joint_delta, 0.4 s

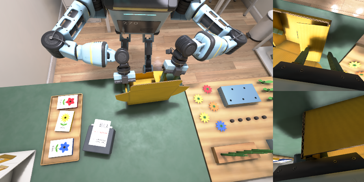R joints 116 30 -96 119 -139 81 -93, 535 -67 28, 62 9 -78, -14 99 0, 9. L joints 109 47 -70 125 -109 88 -99, 492 154 91, 34 -18 -92, -7 97 -22, 62. Torso joints 327. Base. Camera 826 -36 707, -41 3 -91, 0 100 4

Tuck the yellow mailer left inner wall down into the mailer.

R488499490491481490505498 L477441403552238558599483 B500500500
